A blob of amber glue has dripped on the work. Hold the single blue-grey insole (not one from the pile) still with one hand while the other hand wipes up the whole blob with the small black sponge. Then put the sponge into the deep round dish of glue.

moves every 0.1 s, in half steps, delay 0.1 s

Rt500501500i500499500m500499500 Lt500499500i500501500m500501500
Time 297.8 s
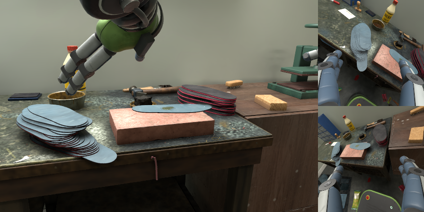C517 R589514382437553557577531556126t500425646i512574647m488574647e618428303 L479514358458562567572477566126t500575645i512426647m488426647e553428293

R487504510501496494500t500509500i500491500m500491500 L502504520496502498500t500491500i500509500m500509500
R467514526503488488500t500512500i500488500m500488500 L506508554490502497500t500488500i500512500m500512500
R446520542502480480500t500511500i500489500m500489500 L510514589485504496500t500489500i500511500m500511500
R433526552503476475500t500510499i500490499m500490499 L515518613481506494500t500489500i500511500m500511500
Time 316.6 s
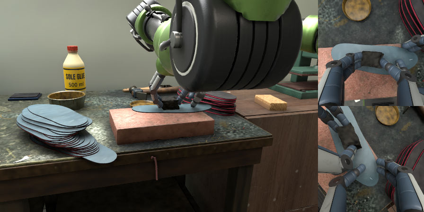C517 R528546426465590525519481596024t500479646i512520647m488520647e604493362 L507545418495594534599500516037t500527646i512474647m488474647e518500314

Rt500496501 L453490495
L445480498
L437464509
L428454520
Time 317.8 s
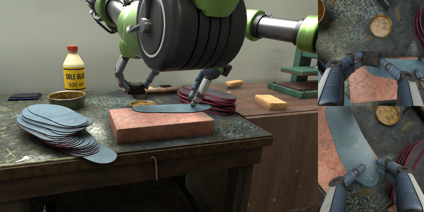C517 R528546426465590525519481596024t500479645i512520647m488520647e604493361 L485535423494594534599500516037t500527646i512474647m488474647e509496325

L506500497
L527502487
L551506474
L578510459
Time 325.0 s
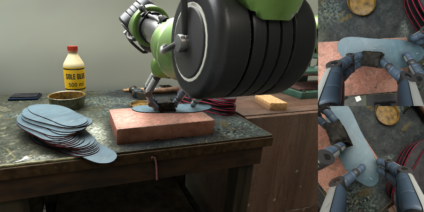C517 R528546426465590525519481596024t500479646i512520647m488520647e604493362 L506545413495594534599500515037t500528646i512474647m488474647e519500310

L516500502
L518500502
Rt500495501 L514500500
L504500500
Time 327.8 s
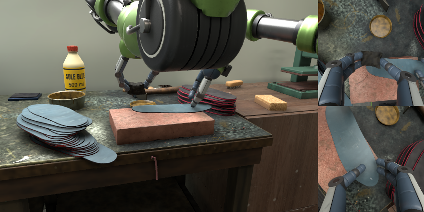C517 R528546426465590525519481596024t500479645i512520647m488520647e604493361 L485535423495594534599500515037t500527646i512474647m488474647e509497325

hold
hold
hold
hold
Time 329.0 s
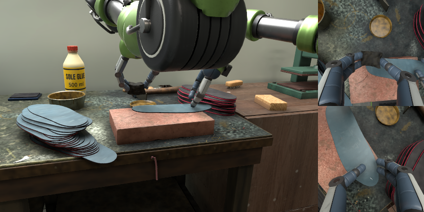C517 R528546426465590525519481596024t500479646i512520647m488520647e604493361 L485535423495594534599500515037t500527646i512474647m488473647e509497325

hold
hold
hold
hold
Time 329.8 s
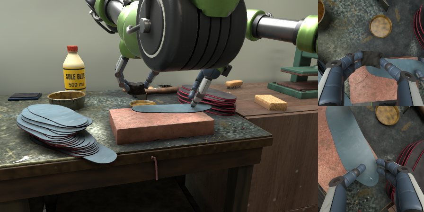C517 R528546426465590525519481596024t500479646i512520647m488520647e604493361 L485535423495594534599500515037t500527646i512474647m488473647e509497325

L531502488
L562506479
L595512465
L608514462
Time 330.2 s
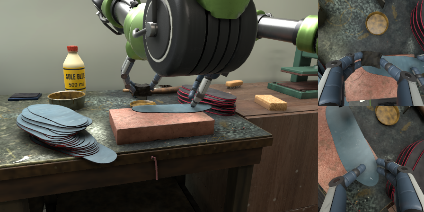C517 R528546426465590525519481596024t500479646i512520647m488520647e604493361 L494536420494594534599500515037t500527646i512474647m488473647e513498320

L603526464
Rt500495501 L585536470
L554544482
L529542491
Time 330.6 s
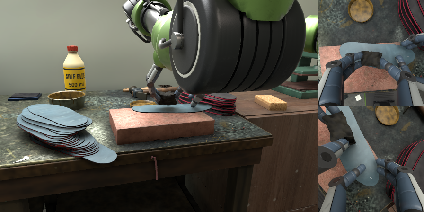C517 R528546426465590525519481596024t500479645i512520647m488520647e604493361 L510543415494594534599501515037t500527646i512474647m488474647e519500311

L512528497
L504514498
Rt500496501 L500504498
L498502498
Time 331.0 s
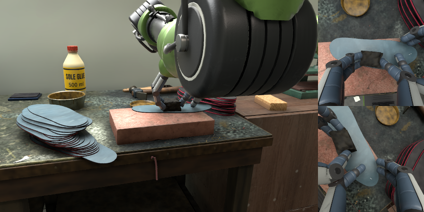C517 R528546426465590525519481596024t500479645i512520647m488520647e604493362 L510545414494594534599500515037t500527646i512474647m488473647e519500310

L496502498
L494502497
L494500497
L492500497
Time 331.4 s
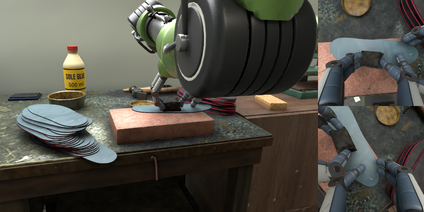C517 R528546426465590525519481596024t500479645i512520647m488520647e604493361 L510546414495594534599500515037t500527646i512474647m488474647e519500310

L492500497
L492500497
L492500497
Rt500496502 L490500499
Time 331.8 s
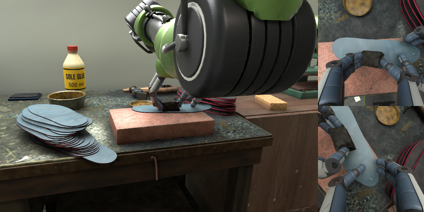C517 R528546426465590525519481596024t500479645i512520647m488520647e604493361 L508546414495594534599500515037t500528646i512474647m488474647e519500310

L488500499
L488500497
L488500497
L488500497
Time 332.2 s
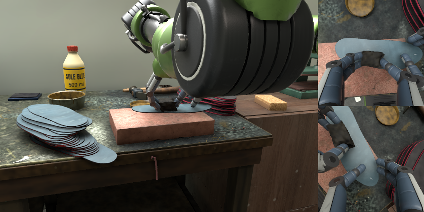C517 R528546426465590525519481596024t500479646i512520647m488520647e604493361 L506546414495594534599500515037t500528646i512474647m488474647e519500310

L488500497
Rt500496501 L488500497
L485500496
L485500496
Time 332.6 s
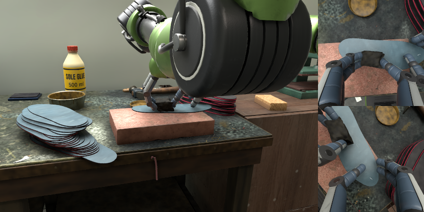C517 R528546426465590525519481596024t500479646i512520647m488520647e604493362 L504546413495594534599500515037t500528646i512474647m488474647e518500311

L481498496
L475494497
L466484500
L458472507
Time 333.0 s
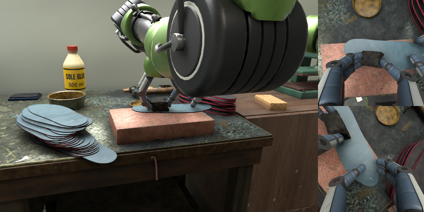C517 R528546426465590525519481596024t500479646i512520647m488520647e604493362 L500545413495594534599500515037t500527646i512474647m488474647e517500311

L449460526
L442454543
L441456551
L447466548
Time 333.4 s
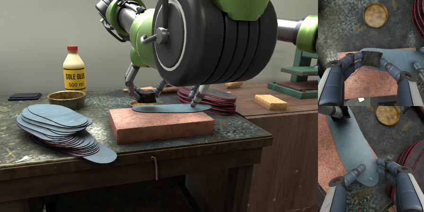C517 R528546426465590525519481596024t500479646i512520647m488520647e604493361 L490538419495594534599500515037t500527646i512474647m488474647e512498320

L465480530
L483490514
hold
hold
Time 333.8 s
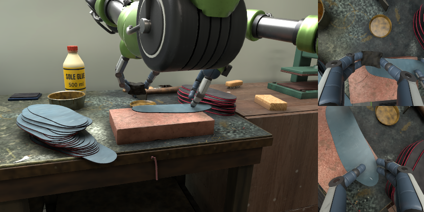C517 R528546426465590525519481596024t500479646i512520647m488520647e604493361 L485535423495594534599500515037t500527646i512474647m488474647e509497325

Rt500496501
L504500498
L517504490
L536510478
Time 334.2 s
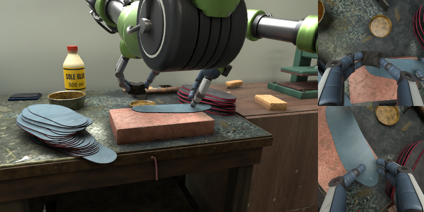C517 R528546426465590525519481596024t500479645i512520647m488520647e604493361 L487536422495594534599500515037t500527646i512474647m488474647e510497325

L557516467
L566520460
L560528465500498500500
L547536473
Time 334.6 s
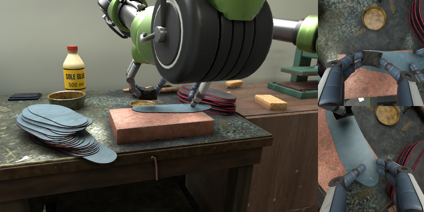C517 R528546426465590525519481596024t500479645i512520647m488520647e604493361 L496539417494594534599500516037t500527646i512474647m488474647e515499316

L528538483
L515536490
L506524495
hold
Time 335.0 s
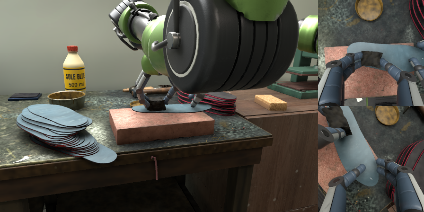C517 R528546426465590525519481596024t500479645i512520647m488520647e604493361 L500545415494594534599500516037t500527646i512474647m488474647e517500313

hold
L500502498
L498500498
hold
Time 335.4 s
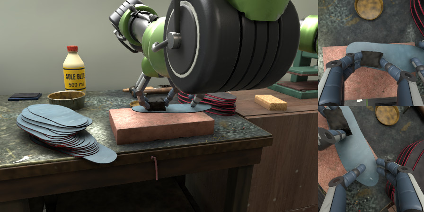C517 R528546426465590525519481596024t500479645i512520647m488520647e604493361 L499545414494594534599500516037t500527646i512474647m488474647e517500313

L498498500
L498498500
L498498500
L498496498
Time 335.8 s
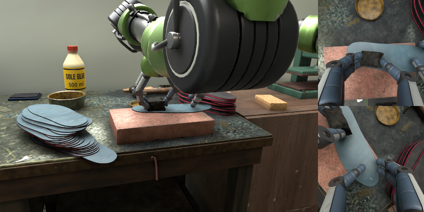C517 R528546426465590525519481596024t500479645i512520647m488520647e604493361 L499545415494594534599500516037t500527646i512474647m488474647e517500313

L498488500
L494478503
L477464515
L455452529
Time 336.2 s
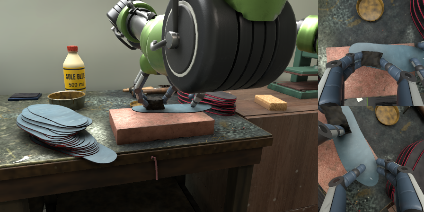C517 R528546426465590525519481596024t500479645i512520647m488520647e604493361 L497541416494594534599500516037t500527646i512474647m488474647e516500314

L434454542
L427464545
L445480532
L472490517
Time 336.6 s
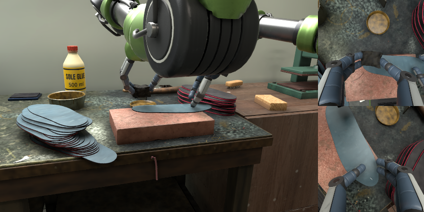C517 R528546426465590525519481596024t500479645i512520647m488520647e604493361 L486536422495594534599500516037t500527646i512474647m488474647e510497324

hold
hold
hold
R502490498 L473498511500488502500
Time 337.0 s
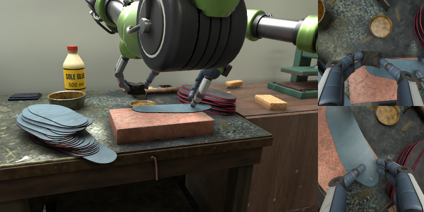C517 R528546426465590525519481596024t500479645i512520647m488520647e604493361 L485535423494594534599500516037t500527646i512474647m488474647e509497325

R502476496 L442496525502474502500
R507466493502506500500 L418496537504464502500
R515466486500512500500t500502500 L412496540504460502500
R522468481500518500500t500503499 L410494540504460504500
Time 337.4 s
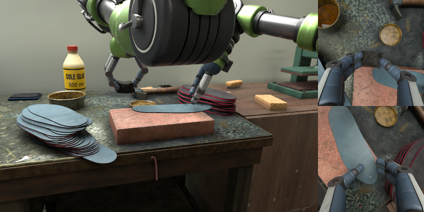C517 R529542425467591526522481596028t500475646i512520647m488520647e605494360 L473535429488593533594500534037t500527646i512474647m488474647e505495329

R524466481500520500500t500503499 L410494540504460504500
R524468481500520500500t500502499 L410494542504460504500
R522468483500518500500 L410496542504458504500
R521472486500516500500 L410496542504458504500
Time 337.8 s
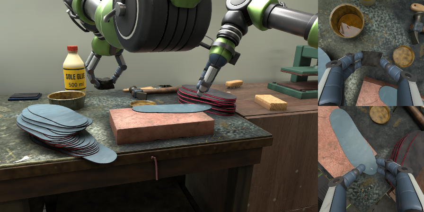C517 R533536422470591530533481592025t500478645i512520647m488520647e609496355 L456535436478593531583501556037t500527646i512474647m488474647e500491336

R517476486500514500500 L410498540504458504500
R515480488500512500500 L410502540504460504500
R511484491500510500500 L410506540504460504500
R509490493 L414510540502464502500
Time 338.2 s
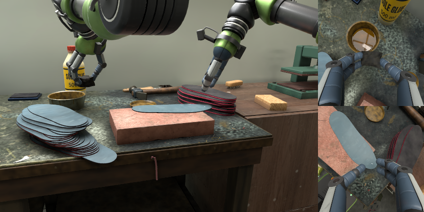C517 R536532420473591532541481589024t500479645i512520647m488520647e611497352 L438536445469591526564500577037t500527646i512474647m488474647e493485344

L420514537502468502500
L433518532502480502500
L448518524
L469510514
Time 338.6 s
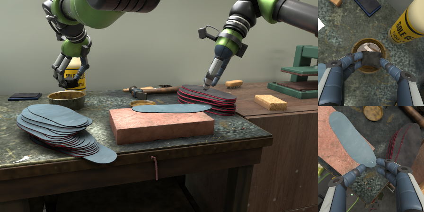C517 R536532420473591532541481589024t500479645i512520647m488520647e611497352 L426539450466591522555500584037t500527646i512474647m488474647e485476352

hold
R502498500
hold
hold
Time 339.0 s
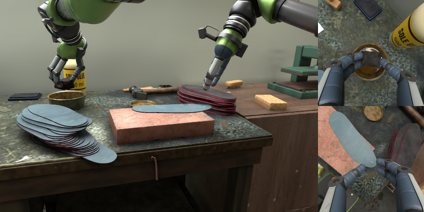C517 R536532420473591532541481589024t500479645i512520647m488520647e611497352 L425539451465591523555500584037t500527646i512474647m488474647e484475353

hold
hold
hold
hold
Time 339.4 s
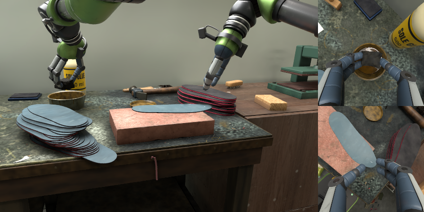C517 R536532420473591532541481589024t500479645i512520647m488520647e611497352 L425539451465591523555500584037t500527646i512474647m488474647e484475353

hold
hold
hold
hold
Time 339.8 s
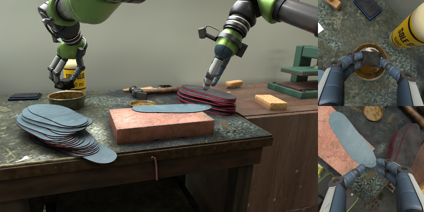C517 R536532420473591532541481589024t500479645i512520647m488520647e611497352 L425539451465591523555500584037t500527646i512474647m488474647e484475353

hold
hold
hold
hold
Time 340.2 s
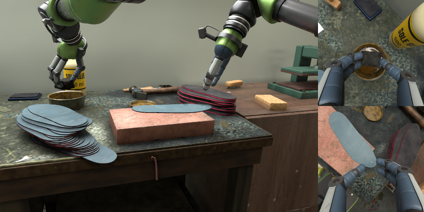C517 R536532420473591532541481589024t500479645i512520647m488520647e611497352 L425539451465591523555500584037t500527646i512474647m488474647e484475353

hold
hold
hold
hold
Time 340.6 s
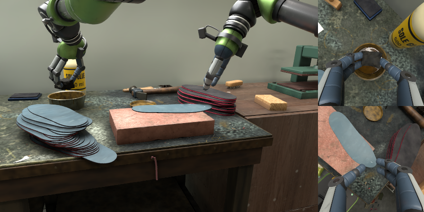C517 R536532420473591532541481589024t500479645i512520647m488520647e611497352 L425539451465591523555500584037t500527646i512474647m488474647e484475353

hold
hold
hold
hold
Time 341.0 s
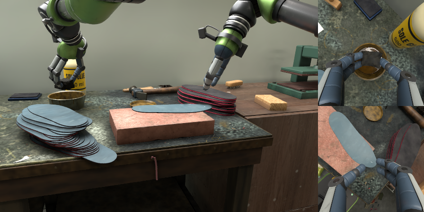C517 R536532420473591532541481589024t500479645i512520647m488520647e611497352 L425539451465591523555500584037t500527646i512474647m488474647e484475353

hold
hold
hold
hold
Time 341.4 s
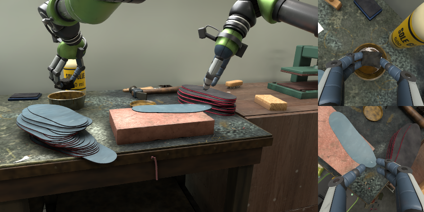C517 R536532420473591532541481589024t500479645i512520647m488520647e611497352 L425539451465591523555500584037t500527646i512474647m488474647e484475353

hold
hold
hold
hold
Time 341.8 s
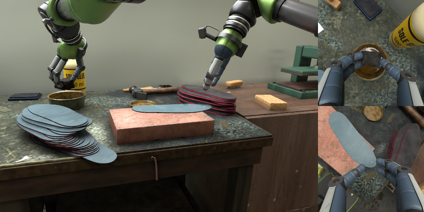C517 R536532420473591532541481589024t500479645i512520647m488520647e611497352 L425539451465591523555500584037t500527646i512474647m488474647e484475353

hold
hold
Rt500494500i500506500m500506500 L500518500
Rt500486500i500514500m500514500 L498538502
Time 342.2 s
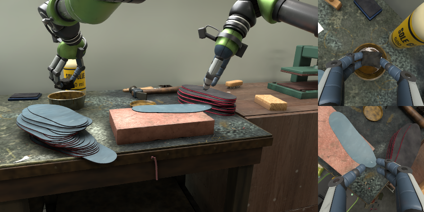C517 R536532420473591532541481589029t500476645i512522647m488522647e611497352 L425541451465591523555500584037t500527646i512474647m488474647e484474354

Rt500487500 L498552502
L500552502
L502544502
L502532500
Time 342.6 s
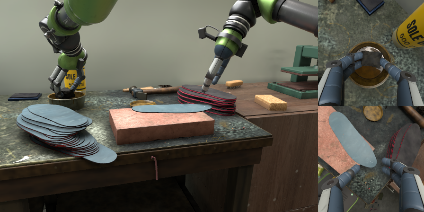C517 R536532420473591532541481589052t500465645i512534647m488534647e611497352 L424550452465591523555500584037t500527646i512474647m488474647e481470357

L504516498
hold
hold
hold
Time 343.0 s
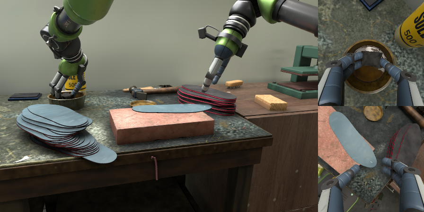C517 R536532420473591532541481589052t500465645i512534647m488534647e611497352 L424552452465591523555500584037t500527646i512474647m488474647e480468359

L502498498
hold
Lt500499500i500501500
Lt500503500i500497500m500497500
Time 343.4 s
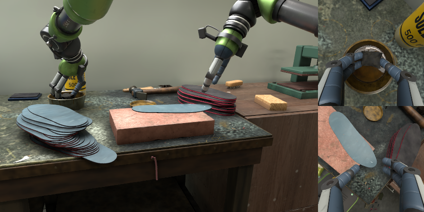C517 R536532420473591532541481589052t500465645i512534647m488534647e611497352 L424552452465591523555500584037t500527646i512474647m488474647e480467359

Lt500507500i500493500m500494500
Lt500507500i500492500m500492500
Lt500506500
hold
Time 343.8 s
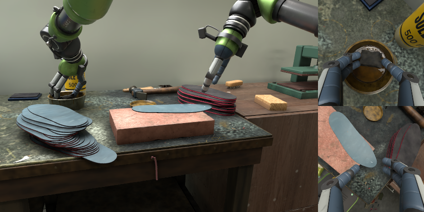C517 R536532420473591532541481589052t500465645i512534647m488534647e611497352 L424552452465591523555500584051t500534646i512467647m488467647e480467359

Lt500501500
hold
L504484498
L504458498
